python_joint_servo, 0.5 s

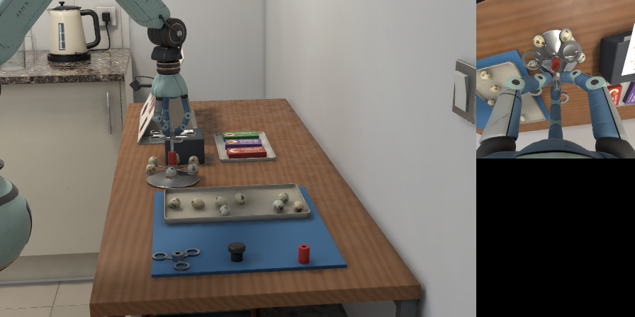R joints -9 31 97 -2 45 -7, 505 84 141, 0 0 -100, 96 29 0, 18, tips 0 -16 145, 16 8 145, -14 8 146. Torso joints 291. Base. Camera -391 -1524 637, 54 79 -30, 82 -57 -1
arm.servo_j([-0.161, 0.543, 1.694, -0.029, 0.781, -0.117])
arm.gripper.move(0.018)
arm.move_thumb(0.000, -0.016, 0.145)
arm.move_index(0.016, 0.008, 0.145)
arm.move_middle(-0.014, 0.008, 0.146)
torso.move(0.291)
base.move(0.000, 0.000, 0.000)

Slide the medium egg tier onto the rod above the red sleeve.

arm.servo_j([-0.159, 0.615, 1.712, -0.031, 0.690, -0.116])
arm.gripper.move(0.003)
arm.move_thumb(0.000, -0.014, 0.144)
arm.move_index(0.013, 0.006, 0.144)
arm.move_middle(-0.011, 0.006, 0.145)
